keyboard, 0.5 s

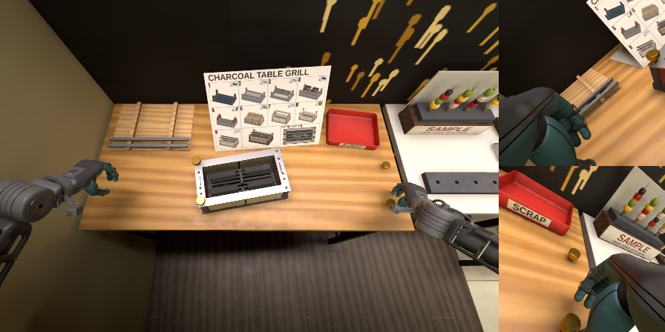R 502 773 213, 1 100 2, 44 -3 90, 38, tips 15 20 125, 24 74 125, 6 73 126, -10 40 66. L -408 632 221, 0 100 0, -17 0 -99, 24, tips 15 -27 124, 24 -67 125, 6 -66 125, -10 -40 66. Base. Head 1 66. Camera 825, 0 91 40, 100 0 0

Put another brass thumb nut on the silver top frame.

R> d3 f3 s1 e3
